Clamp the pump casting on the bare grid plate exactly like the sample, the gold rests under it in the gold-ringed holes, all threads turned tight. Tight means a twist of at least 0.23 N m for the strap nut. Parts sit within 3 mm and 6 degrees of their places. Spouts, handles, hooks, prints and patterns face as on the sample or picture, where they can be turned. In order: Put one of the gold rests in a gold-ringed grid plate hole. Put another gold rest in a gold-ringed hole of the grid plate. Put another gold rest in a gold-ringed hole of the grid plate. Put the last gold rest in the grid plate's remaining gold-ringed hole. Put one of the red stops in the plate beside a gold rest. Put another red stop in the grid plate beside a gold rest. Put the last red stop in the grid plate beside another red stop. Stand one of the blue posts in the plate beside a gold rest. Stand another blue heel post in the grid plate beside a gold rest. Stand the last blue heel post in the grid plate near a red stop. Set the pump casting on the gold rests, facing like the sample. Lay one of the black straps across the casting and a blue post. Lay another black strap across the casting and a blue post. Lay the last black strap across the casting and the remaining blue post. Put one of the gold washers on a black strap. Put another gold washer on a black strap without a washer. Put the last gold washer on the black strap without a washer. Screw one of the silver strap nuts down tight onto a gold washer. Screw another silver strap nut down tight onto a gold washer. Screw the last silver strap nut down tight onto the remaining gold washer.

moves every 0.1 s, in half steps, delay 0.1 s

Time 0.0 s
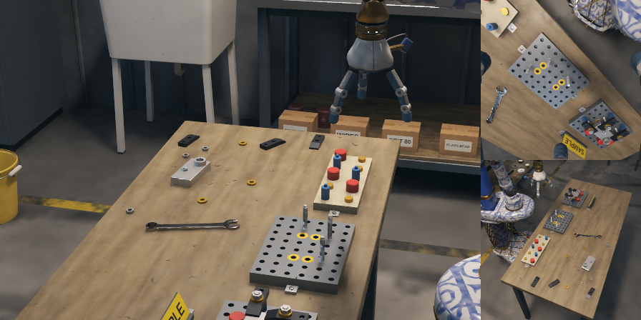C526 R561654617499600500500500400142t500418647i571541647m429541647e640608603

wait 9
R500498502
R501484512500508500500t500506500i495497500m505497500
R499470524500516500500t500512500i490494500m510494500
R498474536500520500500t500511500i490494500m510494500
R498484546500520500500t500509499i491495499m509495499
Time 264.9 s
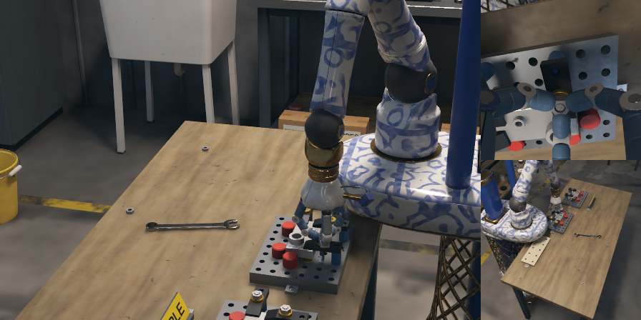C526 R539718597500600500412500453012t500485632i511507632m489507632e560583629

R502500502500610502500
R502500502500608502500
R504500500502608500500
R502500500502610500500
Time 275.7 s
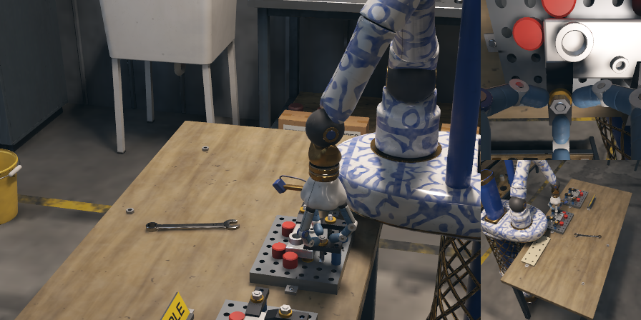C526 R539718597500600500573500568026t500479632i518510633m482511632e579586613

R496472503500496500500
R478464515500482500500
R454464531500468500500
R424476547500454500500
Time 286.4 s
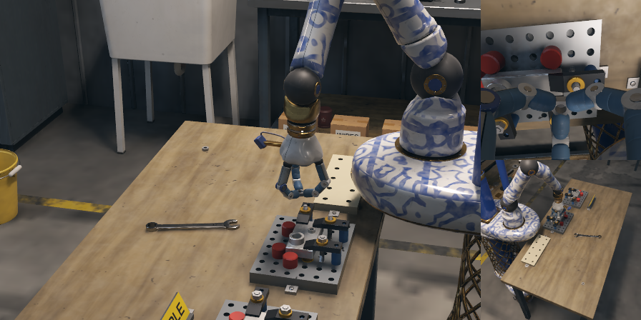C526 R532708624499600501572500569012t500486631i512507631m488507631e562583667

R566522470498438498500e470520512
R539530481498458498500e468520494
R517522490498478498500
hold
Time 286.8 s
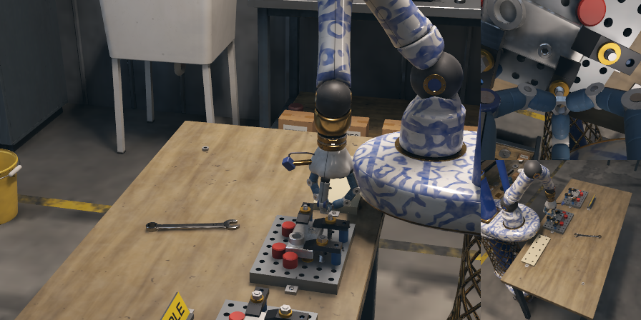C526 R545712618500600500537500593012t500486631i512507631m488507631e557586668

hold
hold
hold
hold
R500506500
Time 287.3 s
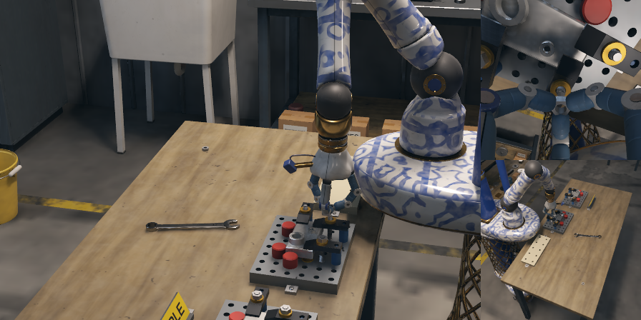C526 R545713618500600500536500593012t500486631i512507631m488507631e556587669

R500512500498500498500
R498514500
R498514502
R500510500
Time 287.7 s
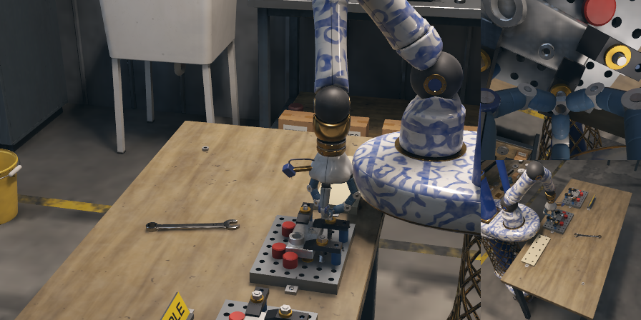C526 R545715618501600499536500593012t500486631i512507631m488507631e554588668

R502508500
R500506500
R500506500
hold
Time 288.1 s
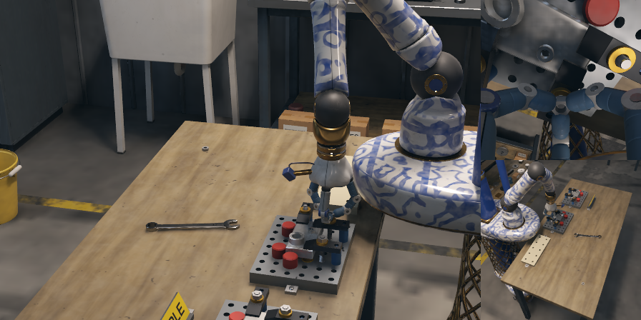C526 R545717618501600499536500593012t500486631i512507631m488507632e553589667

hold
R500502500500530502500
R500502500500562502500
R500502500500588500500
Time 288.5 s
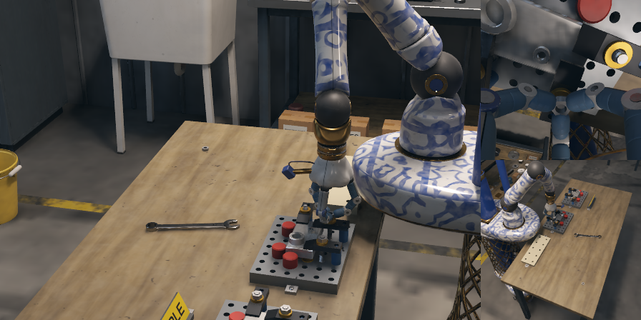C526 R545717618500600499550501586012t500486631i512507631m488507632e554589666

R500502500500606500500
R498502500500614502500
R498502500500616502500
R498502500500616502500
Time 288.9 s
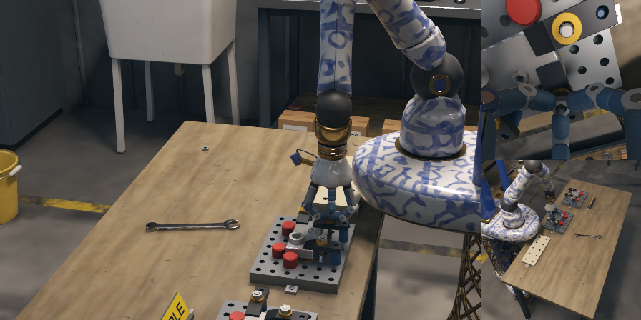C526 R545717618499600498597501525012t500486631i512507631m488507631e558585660

R498502500502616502500
R500502500502616500500
R500502500500616500500
R500502502500616502500
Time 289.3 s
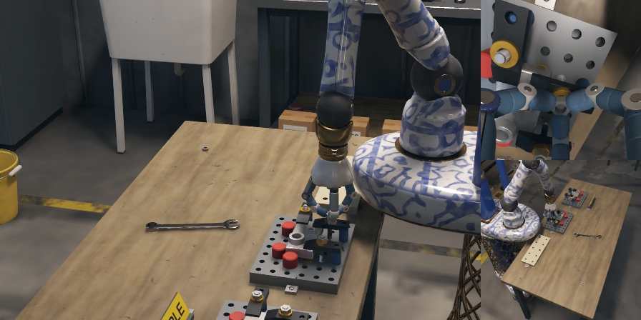C526 R545717618499600500581501442012t500486631i512507631m488506631e563582652

R500502500502616502500
R500502500502616502500
R500502500500616502500
R500502500500616502500e518500468
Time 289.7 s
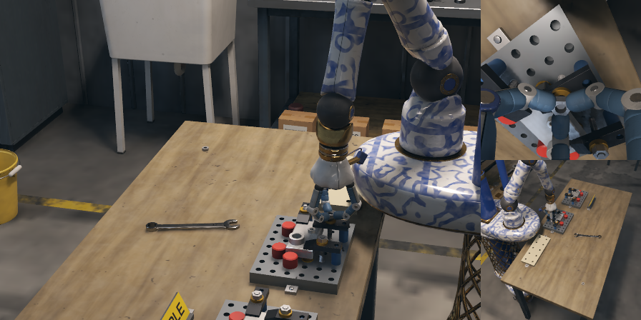C526 R545718618498600501508501400012t500486632i512507631m488506631e568581645

R500502500500616500500
R500502500500616500500
R502502500500616502500
R502502498502616502500
